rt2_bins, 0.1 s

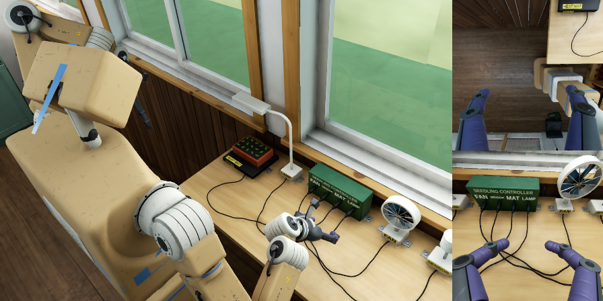R 420 -331 108, 73 -2 -68, -3 -100 0, 57, tips 0 -38 138, 0 36 137. L 277 342 296, 0 0 -100, 0 -100 0, 126, tips 0 75 146, 0 -74 147. Base. Camera -181 -715 1058, 46 59 -66, 71 -69 -13

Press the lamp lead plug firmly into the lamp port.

0 141 127 123 135 128 128 184 128 128 128 128 127 128 128 128 128 128 128 128 0 128 128 128 128 128 128 128 128 128
